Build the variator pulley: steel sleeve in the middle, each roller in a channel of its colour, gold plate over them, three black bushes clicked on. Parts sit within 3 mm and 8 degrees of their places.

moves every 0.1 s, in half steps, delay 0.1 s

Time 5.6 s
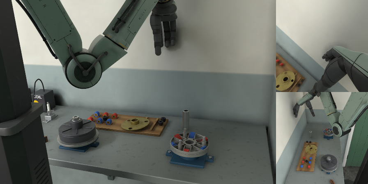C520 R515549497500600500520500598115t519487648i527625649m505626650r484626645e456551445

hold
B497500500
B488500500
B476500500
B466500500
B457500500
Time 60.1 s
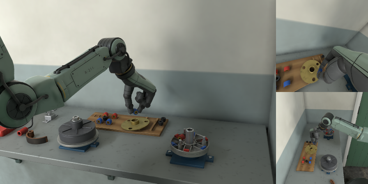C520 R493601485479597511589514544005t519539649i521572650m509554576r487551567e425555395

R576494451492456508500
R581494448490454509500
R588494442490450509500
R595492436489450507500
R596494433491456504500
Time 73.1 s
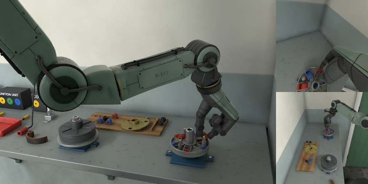C520 R544604441465593513593533515008t519537649i521574651m508554576r487552567e455546394

hold
Rt500498500m500500502r500499502
Ri499501500m500501505r500498506
R502494499m500500506
R506482498m500498509r500499506
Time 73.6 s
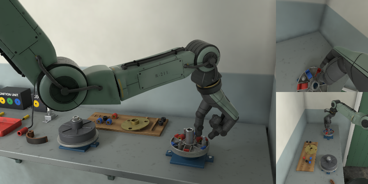C520 R544604441465593513593533515012t519535649i521577650m508554579r487550571e455546394

R508462500m500498507r500499506
R503440503499502498500m500500504r500499506
R477438521498506494500m500500503r500499504
R434456548496508493500m500500503
R404478567496510491500
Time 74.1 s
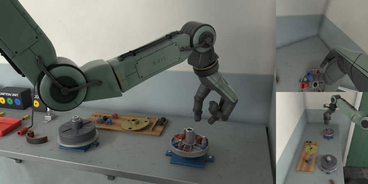C520 R541592444469594514595530511011t519535649i520577650m508553587r487549579e455546395

R393500574495512489500
R391516572495514489500
R394522569495516489500
R398520566493516487500
R399520566493516487500
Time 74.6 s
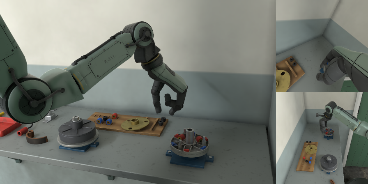C520 R513593463482598512598518497011t519535649i520577650m508552589r487549579e433553397

R401520565493516489500
R404520567493514489500
R403520565493514489500
R400520568491516490500
R397520571491516490500
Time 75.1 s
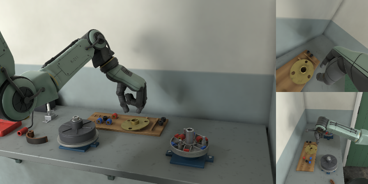C520 R485599481497600506598504481011t519535649i520577650m508552589r487549579e422554401

R397520573491514490500
R399520570492512492500
R413516560495508495500
R430512547497506497500
R452508531498504501500
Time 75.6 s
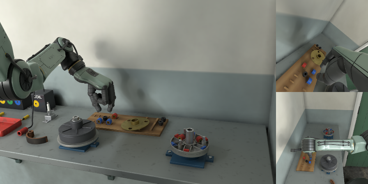C520 R457604500507600498595493469011t519535649i520577650m508552589r487549579e414548420

R472506518499502502500
R488502509
hold
hold
R501500498500500500500
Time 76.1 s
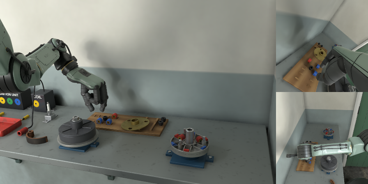C520 R453605502507600498595493468011t519535649i520577650m508552589r487549579e413546424

hold
R500500500
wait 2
R500510500
R502522499
R504536499
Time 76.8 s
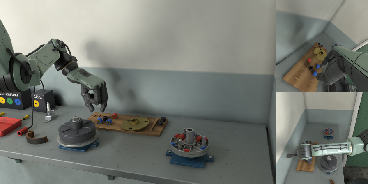C520 R453606502507600498595493468011t519535649i520577650m508552589r487549579e413546424

R504546499500502500500
R504540501
R502526501
R500512500
hold
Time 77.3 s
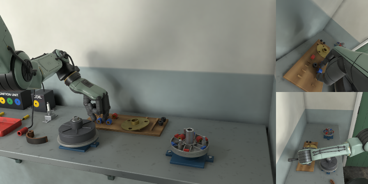C520 R454616502507600497594493467011t519535649i520577650m508552589r487549579e414545425

R499500498
hold
hold
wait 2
Rt500503500i501495500
Rt500505500i501494500
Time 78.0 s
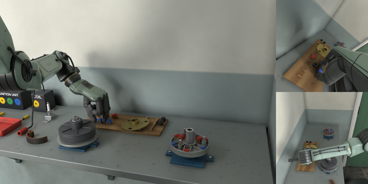C520 R454616502507600497594493467010t519535649i520577650m508552589r487549579e414546425

Ri501493500
Rt500504500i500498500
Rt500502499i500495498
Rt500506498i501492497m500500498r500500498
Rt501509497i502488496m500499496r500500496
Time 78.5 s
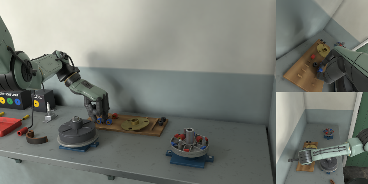C520 R454616502507600498594493467005t519538649i521573651m508552589r487549579e414546425

Rt501510497
R498492501m500500496r500500497
R498478501m500500496r500500497
R509460494m500500496r500500497
R525438479501504502500m500500496r500500497
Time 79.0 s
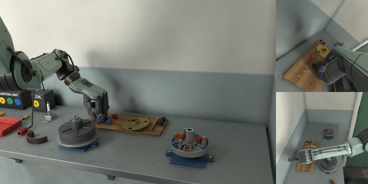C520 R454614502507600498594493467004t519539648i521572650m508552584r487549575e414546425

R548434456502508506500m500500496r500501497
R577444430502512508500
R595458415504516509500m500500496r500501497
R605472410505518511500
R605480410503518512500m500501498r500501498
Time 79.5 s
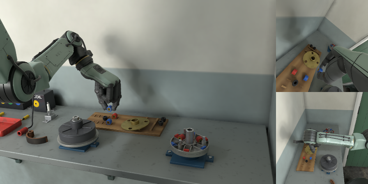C520 R470598488500600500591500459004t519539648i521572650m508552579r487550570e419550414

R605482410506520513500
R604484408507522513500m500502499r499502499
R604484406507522511500
R604482408507522511500
R605482410507522511500
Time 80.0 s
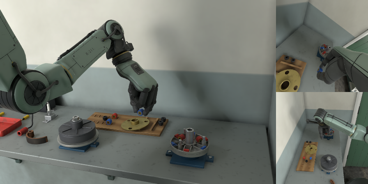C520 R502593461487599509579516441005t519539648i521572650m509554576r486552568e433551404

R604484408507522511500
R604484408509520510500
R602494409508518508500
R601510411508516506500
R581534431505514505500
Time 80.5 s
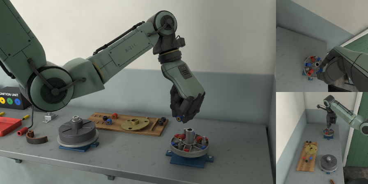C520 R531590437479595521565530430005t519539648i521572650m509554576r486552568e450547399

R549564464502510501500
R518568491
R499548504499502498500
R492526508
R495512505
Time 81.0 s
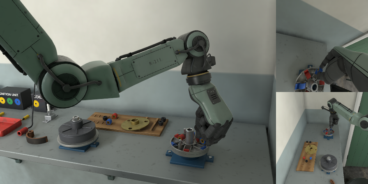C520 R540602430478594525559533427005t519539648i521572650m509554576r486552568e454545398

R499506502
hold
hold
hold
hold
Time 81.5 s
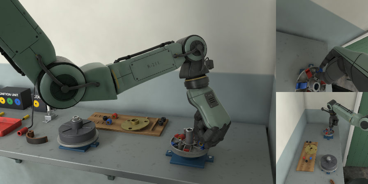C520 R539604430478595524559533426005t519539648i521572650m509554576r486552568e453546398

hold
R500498500
R498496501
R498498501
R498502499
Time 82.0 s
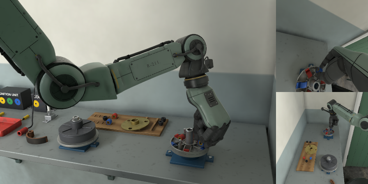C520 R539604430479595524559533426005t519539648i521572650m509554576r486552568e453546398

R499504498
hold
hold
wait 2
Rt501505499i501495499
Rt500501500i500499500
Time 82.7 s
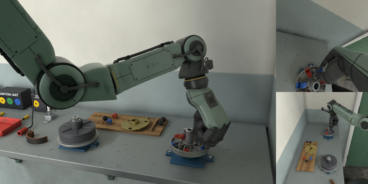C520 R539604430478595524559533426005t519539648i521572650m509554576r486552568e453546398

Rt500499500i500501500
hold
Rt500499500i500501500
Rt500499500i500501500
Rt500497500i499502500
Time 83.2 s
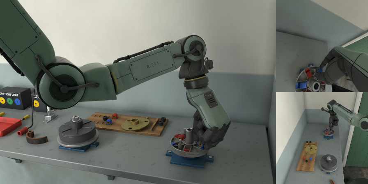C520 R539604430478595524559533426008t519537649i521574650m509554576r486552568e453546398

Rt500498500
Ri499503500m500500502r500499503
Rr500498505
R502492499m500497506r501497508
R503478495m499498509r501498508
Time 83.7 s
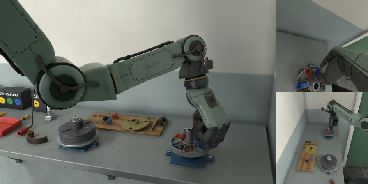C520 R539604430478595524559533426012t519535649i520577650m509554577r486551571e453546398

R501456498499498498500m499499506
R493432504498496499500m500500503r500499504
R464430530495492497500m500500503
R430450564495486495500
R406476589492482494500
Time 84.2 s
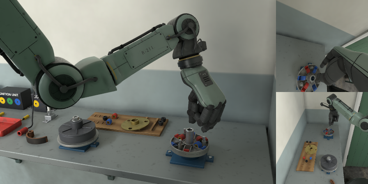C520 R532589436480596521565529430011t519535649i520577651m508552586r487548579e449547400

R397496597490480492500m500500503
R396508598489480490500
R397512597491478490500m500501502
R397512595493476489500
R399512595493476489500
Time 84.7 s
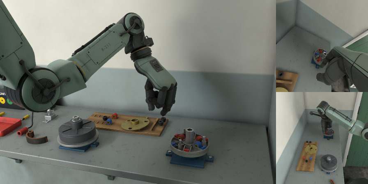C520 R506590460487599509579516441011t519535649i520577651m508552589r487548579e435551405

R397514595493476489500
R397512597495476489500
R399516595495478489500
R400522593495480489500
R410532584497484490500
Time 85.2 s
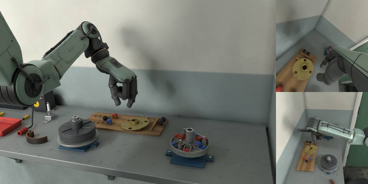C520 R478594486498600500591502459011t519535649i520577651m508553589r487548579e423550412

R428542571498488494500
R452544546499490498500
R477538523502494499500
R493526506
R500510500
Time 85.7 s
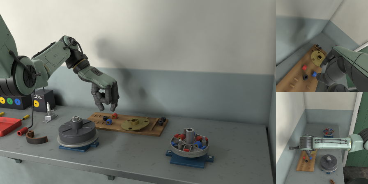C520 R463605499504600499595496468011t519535649i520577651m508553589r487548579e417548421

hold
R500500500500500500500
hold
hold
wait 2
R502510499
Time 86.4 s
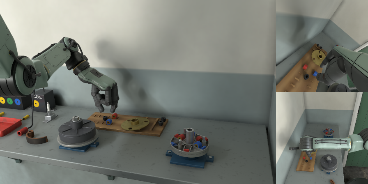C520 R463605499503600499595496468011t519535649i520577651m508553589r487548579e417548421

R502522499
R500536500
R500546500
R502540499
R502526499
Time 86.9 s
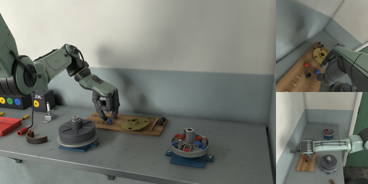C520 R464614499503600499595496468011t519535649i520577651m508553589r487548579e417547421

R500512500
hold
hold
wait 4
Rt501503500i501495500
Rt501505500i501493500
